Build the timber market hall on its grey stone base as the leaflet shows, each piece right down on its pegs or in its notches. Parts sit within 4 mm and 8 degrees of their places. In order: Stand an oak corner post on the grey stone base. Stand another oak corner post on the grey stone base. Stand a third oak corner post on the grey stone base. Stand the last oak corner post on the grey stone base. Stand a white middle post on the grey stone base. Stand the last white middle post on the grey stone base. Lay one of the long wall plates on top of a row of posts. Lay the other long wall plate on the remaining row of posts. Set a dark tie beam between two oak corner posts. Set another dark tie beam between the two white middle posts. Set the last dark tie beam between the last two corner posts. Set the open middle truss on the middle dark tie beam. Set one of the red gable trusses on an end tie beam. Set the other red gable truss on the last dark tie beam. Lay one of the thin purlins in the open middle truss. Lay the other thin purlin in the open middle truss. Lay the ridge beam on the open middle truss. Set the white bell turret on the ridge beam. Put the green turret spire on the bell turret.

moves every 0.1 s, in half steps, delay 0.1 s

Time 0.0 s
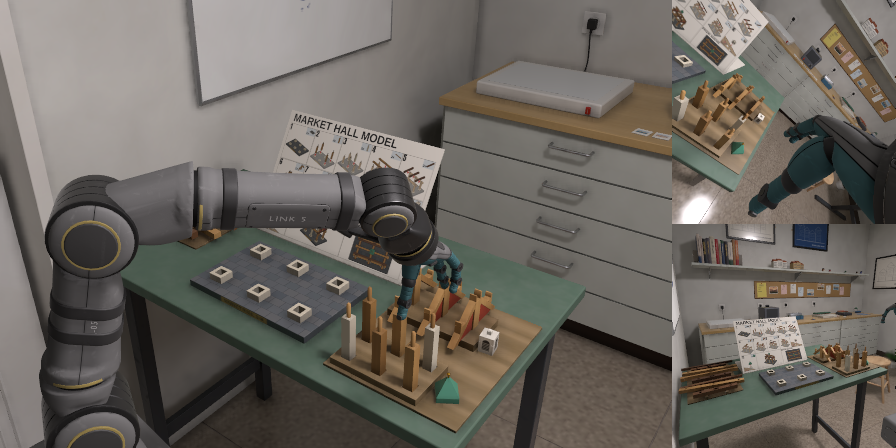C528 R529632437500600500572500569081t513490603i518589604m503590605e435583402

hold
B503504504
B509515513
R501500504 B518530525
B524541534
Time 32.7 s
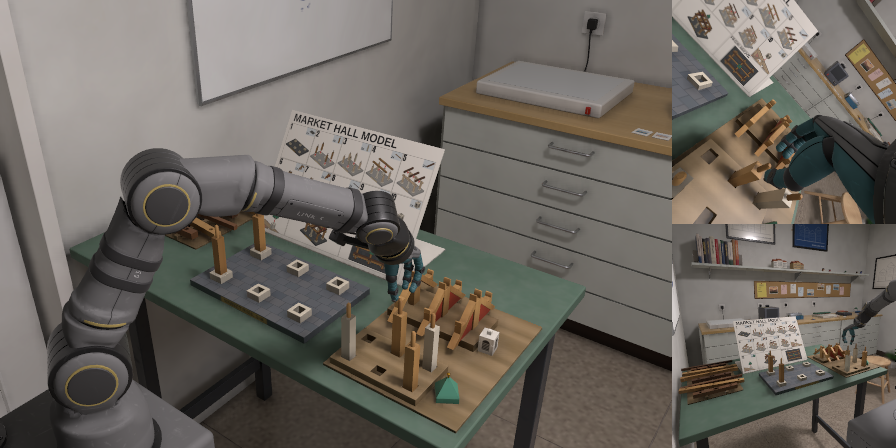C528 R527661486499600500562500578027t512519605i517559605m503559606e444590436

R500530498500502500500
R499552498
R499564498
R498564500
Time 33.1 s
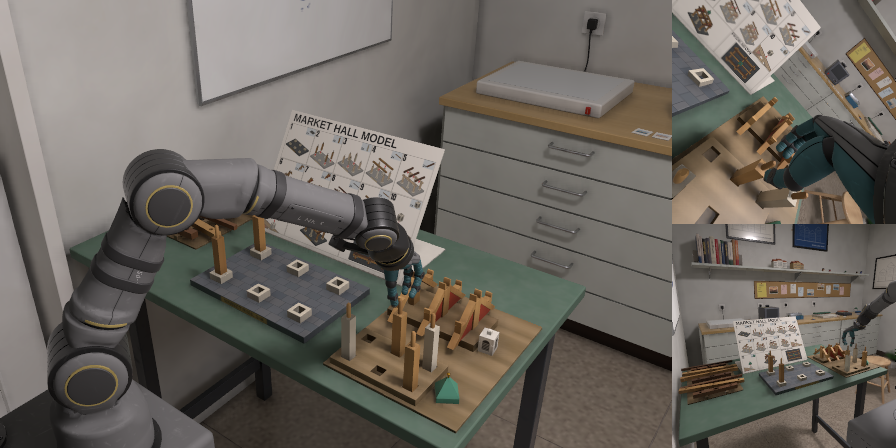C528 R527665486499600500562500578027t512519605i517559605m503559606e445590436

R500556500
R500542500499500498500
R500528500
hold
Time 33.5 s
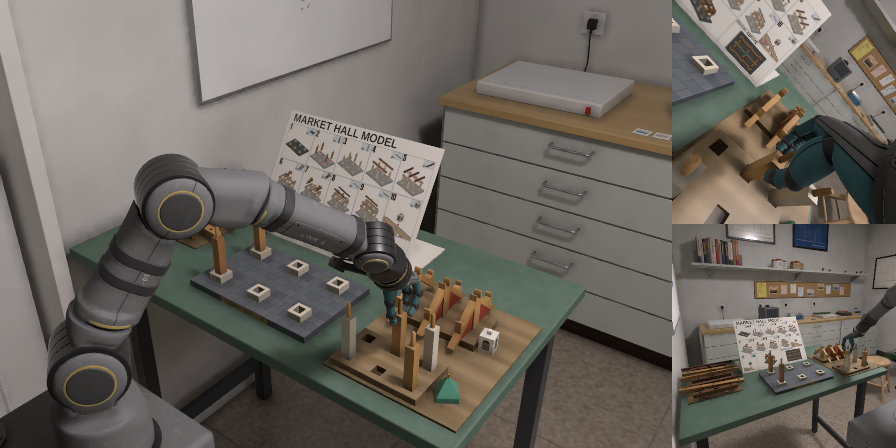C528 R526674486500600500563500578027t512519605i517559605m503559606e448592436

R500506500500500500500
hold
hold
hold
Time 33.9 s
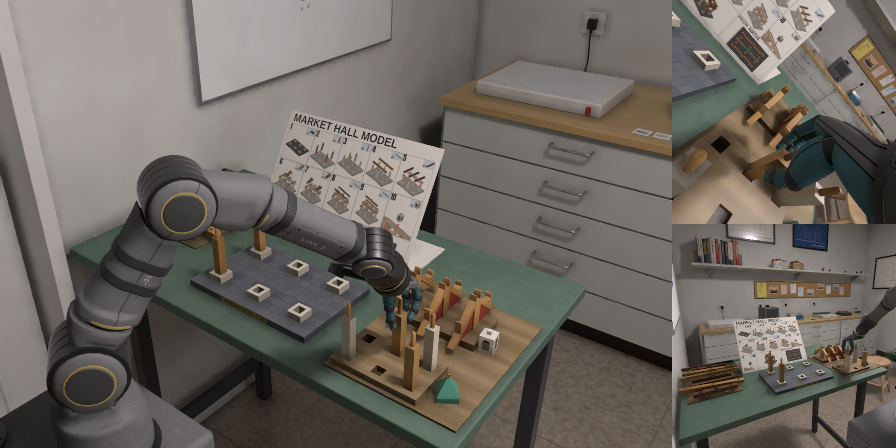C528 R526676486500600500563500578027t512519605i517559605m503559606e449592436

hold
Rt500505500i500497500m501496500
R500502500t500508500i500495500m501494500
Rm500494500
Rt500506500i500495500m500494500
Rt500502500i500495500m500494500
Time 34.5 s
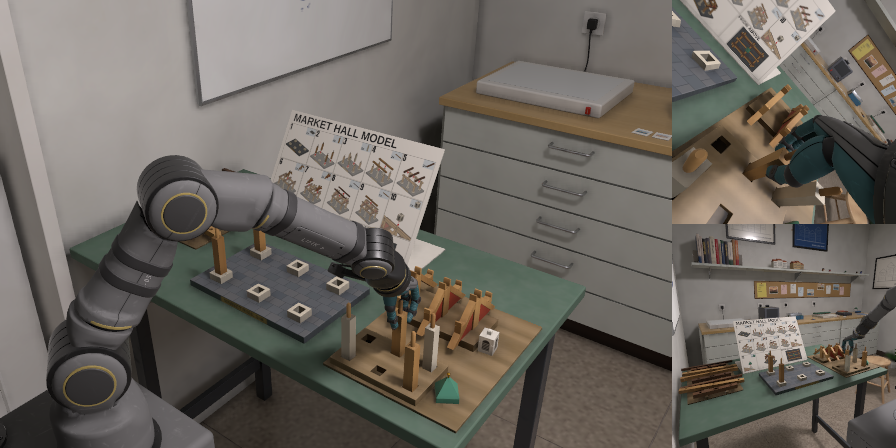C528 R526676486500600500563500578017t512525605i517555605m504554606e449592436

Rt500503499i500499500m500498499
Rt501508497i500497498m500498498
R502500500t501513496i500496498m500498498
R502490500t501513496i500494498m500496498
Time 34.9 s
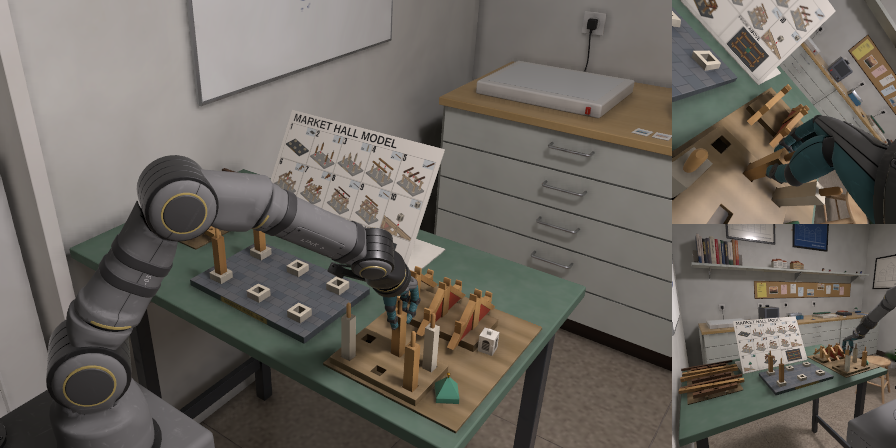C528 R526676486500600500563500578015t513526605i517553605m503552606e449592436

R500476500i500493498
R499460504
R495450511
R486450531
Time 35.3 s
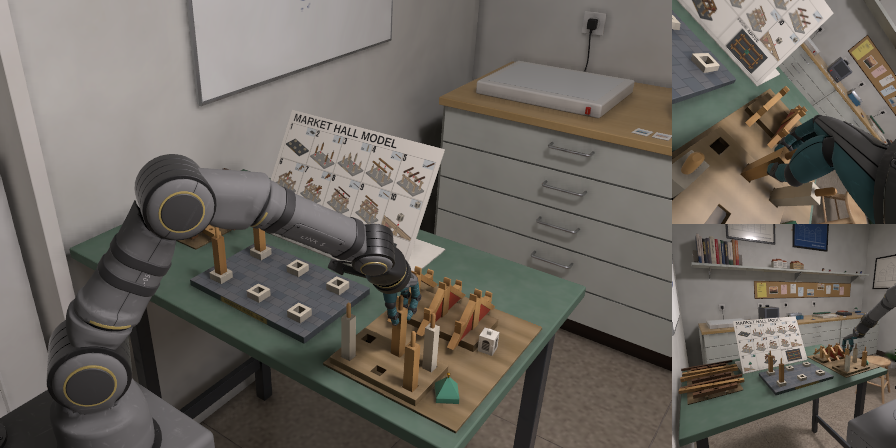C528 R526675486500600500563500578013t513527604i518554605m503553606e448592436

R474454555
R458466584
R447474604
R441480617
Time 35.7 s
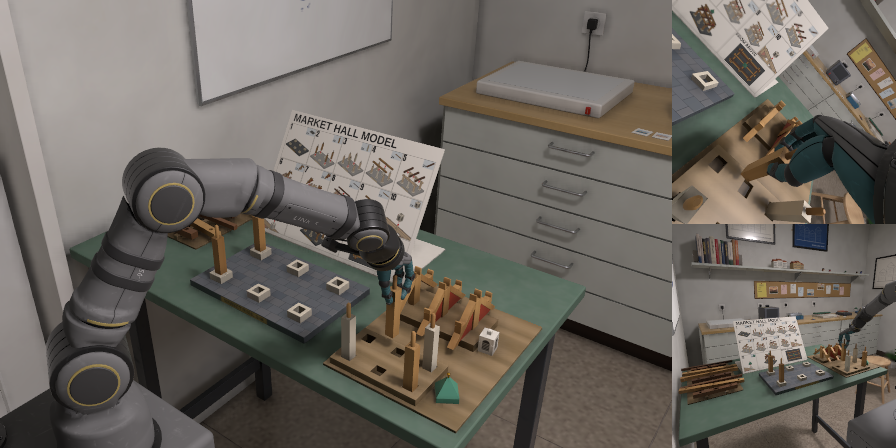C528 R523667493500600499563500578013t513527604i518554605m503553606e444590438

R440482623
R437484624
R437486624502502500500
R438486622
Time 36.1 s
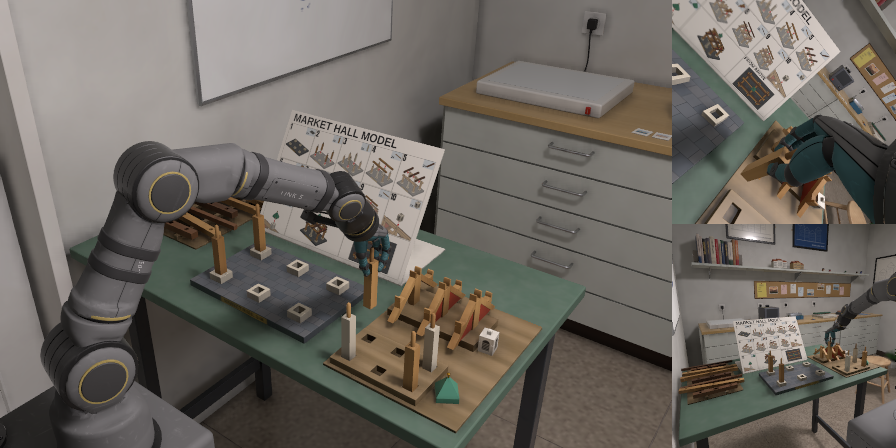C528 R514664511500600499563501578013t513527604i518554605m503553606e441590445

R441488619
R448498606
R455512588
R471524559
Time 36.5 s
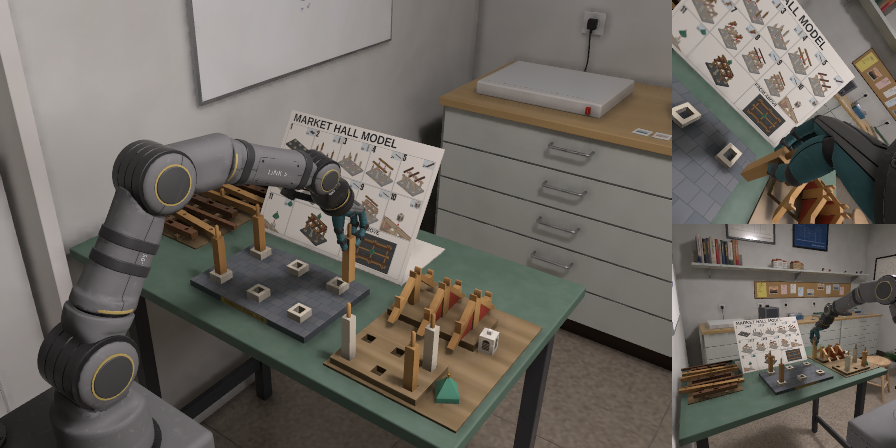C528 R504662530500600500563500577013t513527604i518554605m503553606e438593454

R483526533
R494522515
R497516505
hold
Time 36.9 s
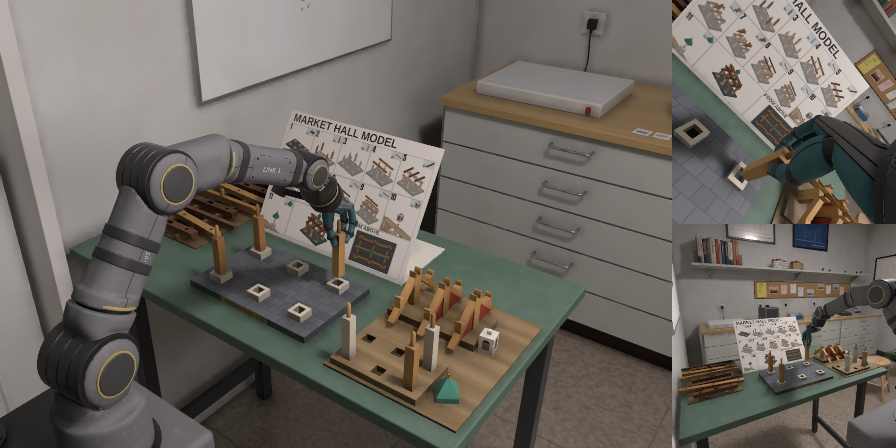C528 R500666538500600500563500577013t513527604i518554605m503553606e438595458

hold
hold
hold
R500504498500492498500
R501508496501486496500t500511497m501495498
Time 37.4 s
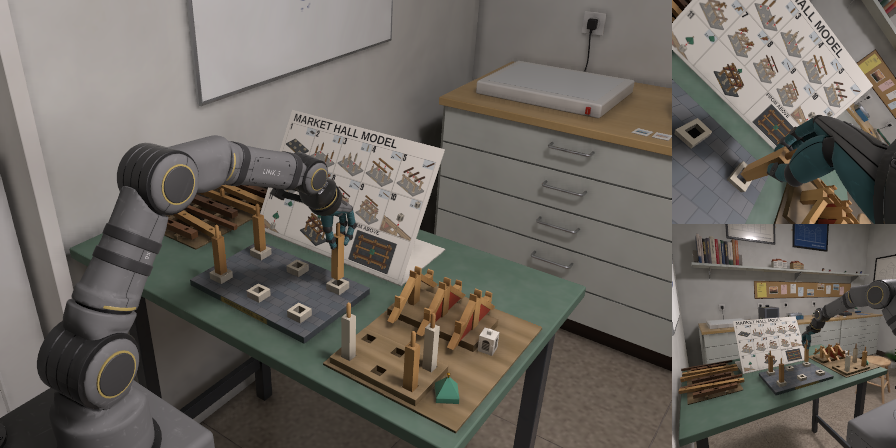C528 R500667538500600500563500577013t513527604i518554605m503553606e438596459

R501514496500486498500
R501516496
R500516498
R500514500
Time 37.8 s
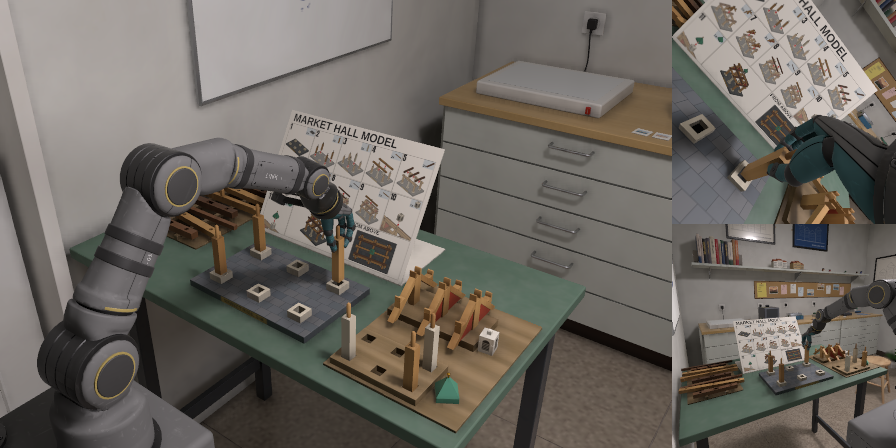C528 R500669537501600500558499581013t513527605i518553605m504553606e439596458

R500518500
R500524498
R500524498
R500518498
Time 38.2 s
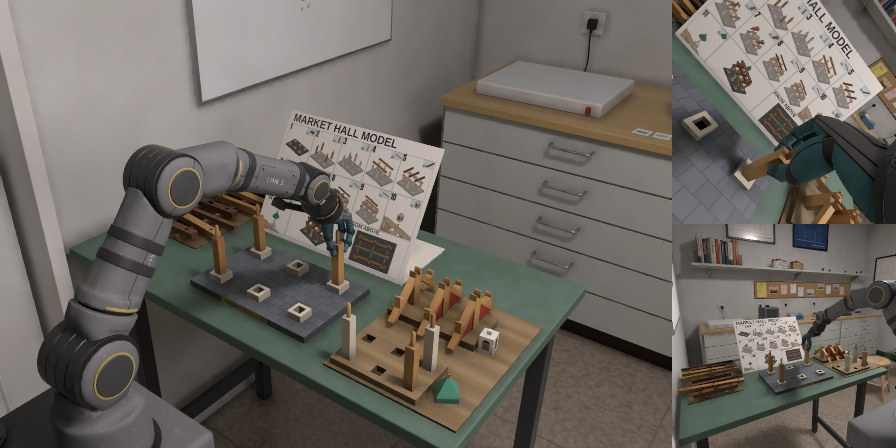C528 R500671538501600500558499582013t513527605i518553605m504553606e440596458

hold
R502504500
hold
hold
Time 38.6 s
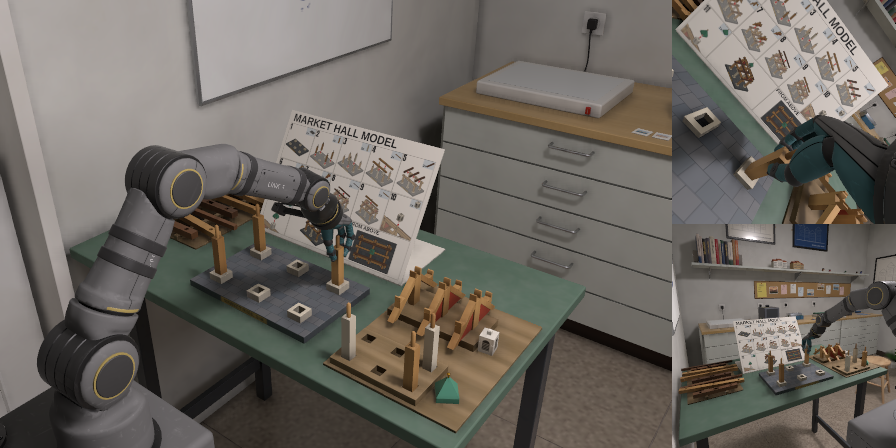C528 R500674537501600500558499582013t513527605i518553605m504553606e440597459

hold
Rt500508498i500495499m500496499
Rt500503500i500498500m500499500
Rt500499500i500501500m500501500
Rt500499500i500502500m500501500
R500500498t500499500i500502500m500502500
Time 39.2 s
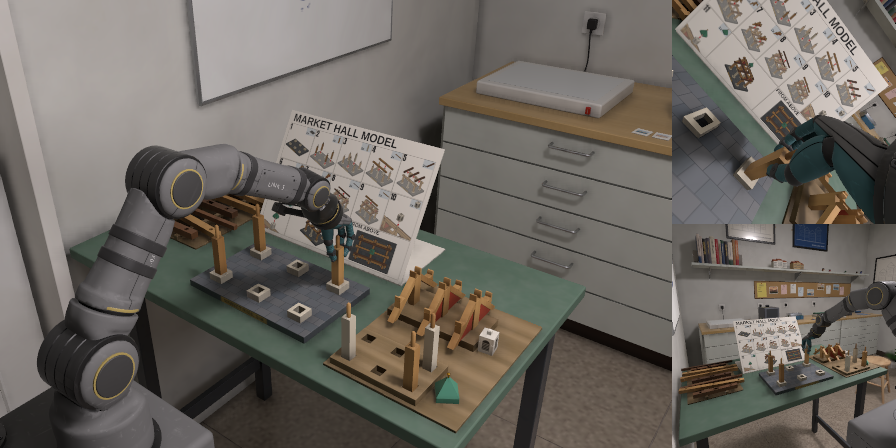C528 R500674538501600500558499582015t512526605i518554605m504553606e440597459

Rt500498500i500503500m500503500
Rt500494500i500505500m500505500
Ri500504500
Ri500502500
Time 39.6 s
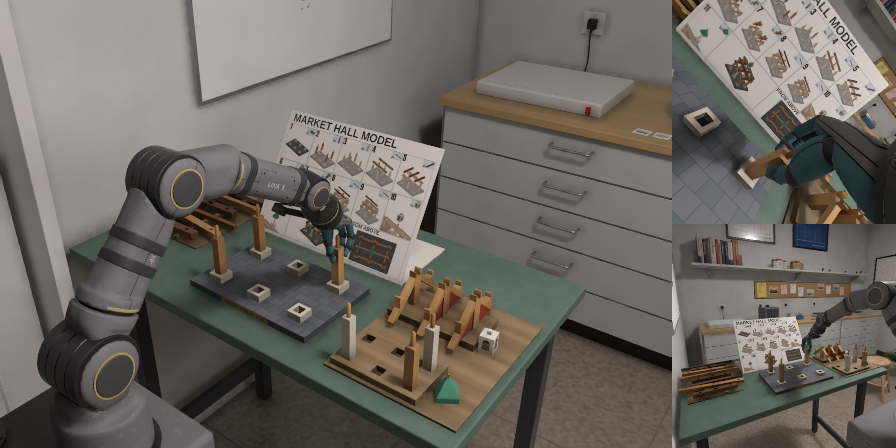C528 R500674537501600500558499582021t512523605i518557605m504557606e440597459

hold
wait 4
R500498500
R500488500
R500476500
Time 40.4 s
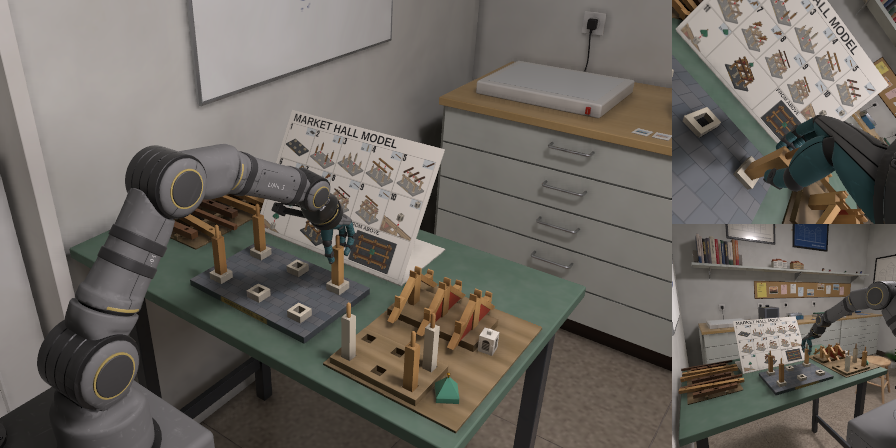C528 R500674537501600500558499582028t512519605i518559605m504559606e440597459

R502452500
R502432499
R504416491
R509412480
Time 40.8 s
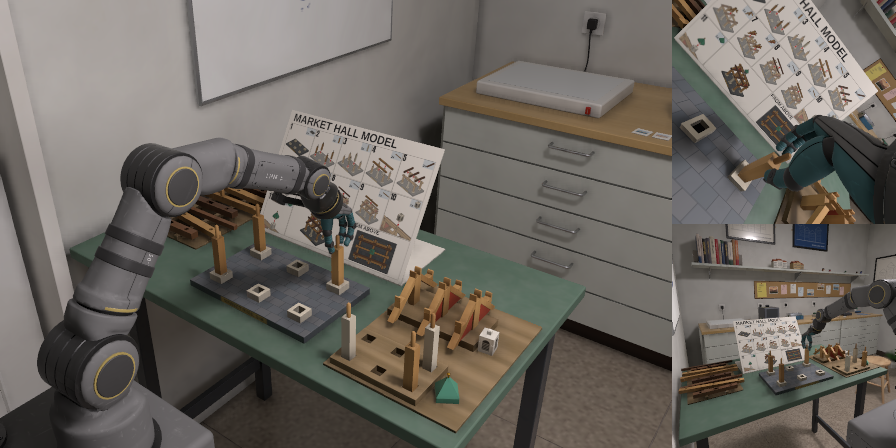C528 R500666537501600500558499582028t512519605i518559605m504559606e439596457

R521426452
R532444424500502500500
R541470395
R550488377
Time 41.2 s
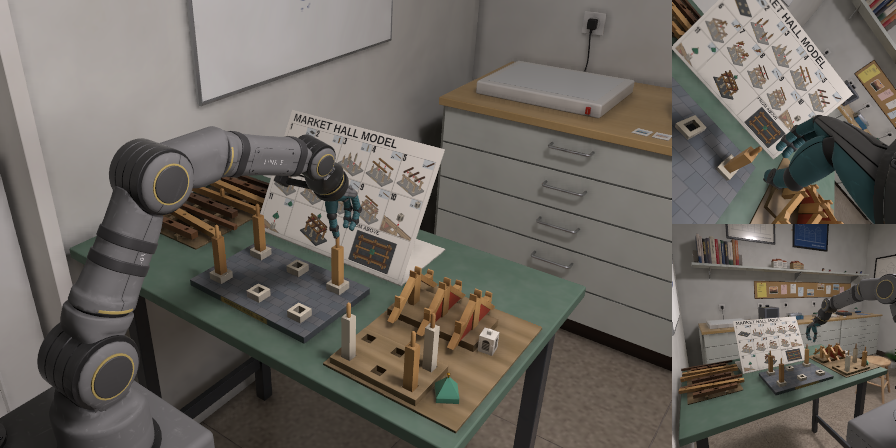C528 R502656532501600500558499581028t512519605i518559605m504559606e438592452

R553502367500504502500
R555506363
R555508363498504501500
R555508363498504500500
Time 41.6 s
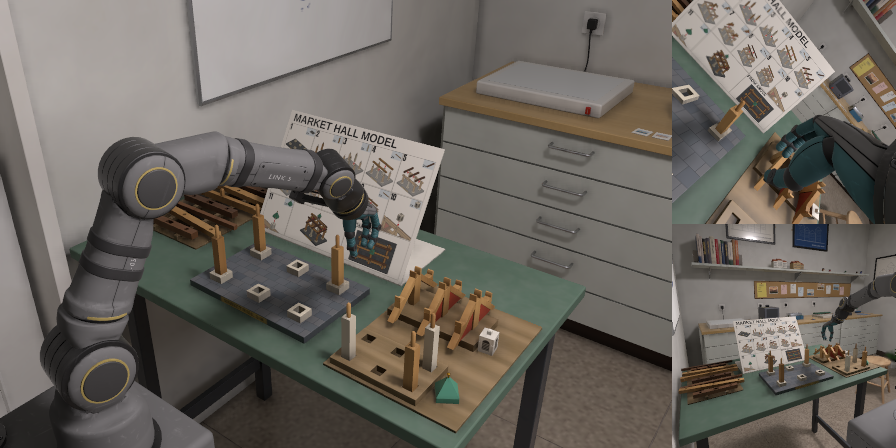C528 R511655509501600501560499580028t512519605i518559605m504559606e437588443

R554508363
R555508363500504500500
R555510363500504502500
R555510365
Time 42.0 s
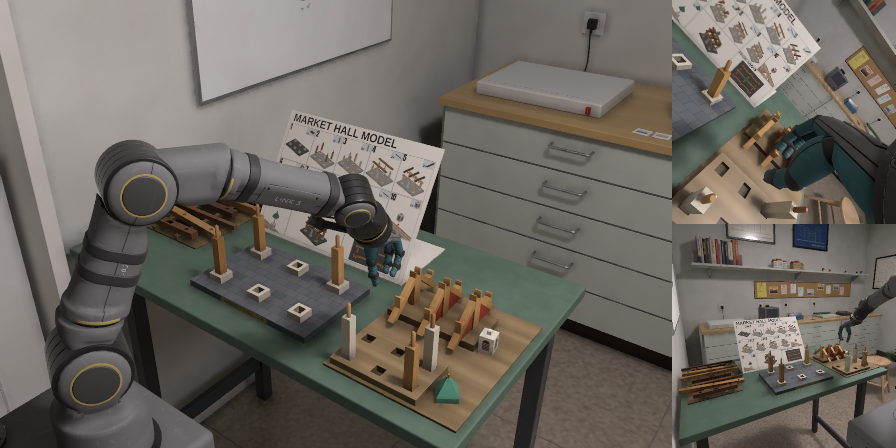C528 R520656488501600500561499579028t512519605i518559605m504559606e437587436

R551512375
R545514390500502500500
R533518418
R522522446
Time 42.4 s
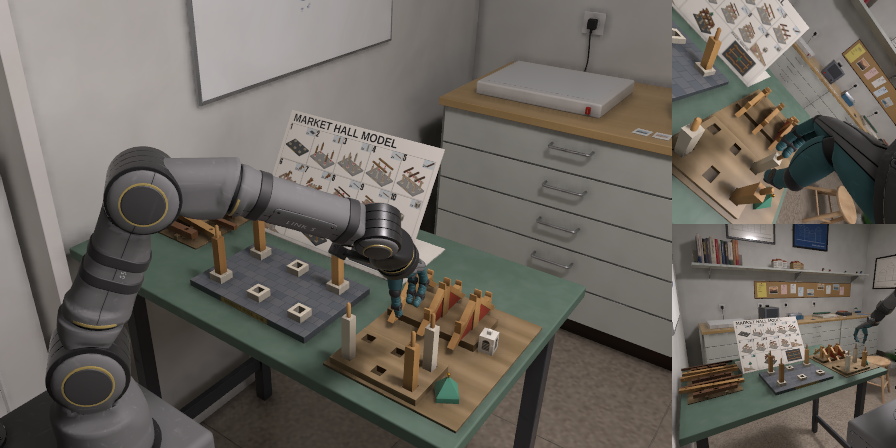C528 R527658469500600500562500578028t512519605i518559605m504559606e440587432

R512518470
hold
hold
hold
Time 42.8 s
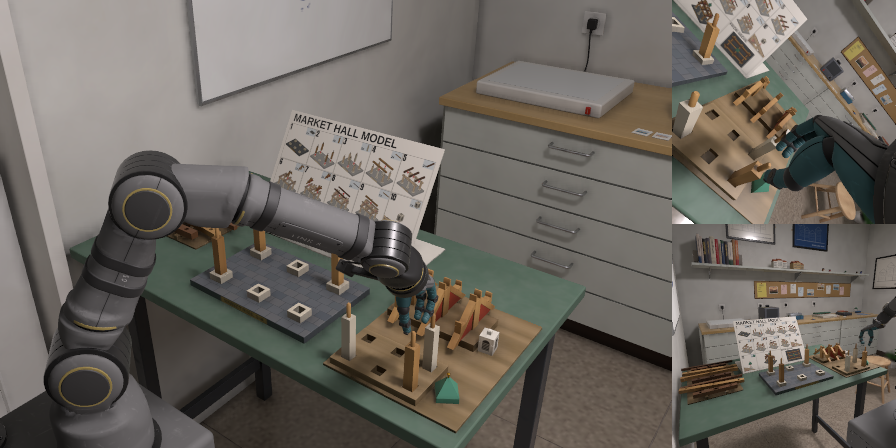C528 R529661463500600500562500578028t512519605i518559605m504559606e442588430

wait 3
R500498502
hold
hold
R500500502
hold
hold
R502514500
R502530500
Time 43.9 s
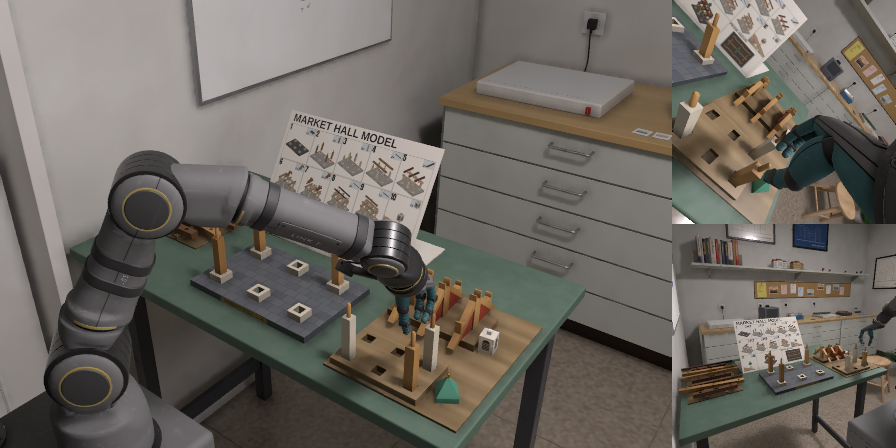C528 R529661464500600500562500578028t512519605i518559605m504559606e442588430

R502552500
R500566500498500501500
R500568500
R500560500
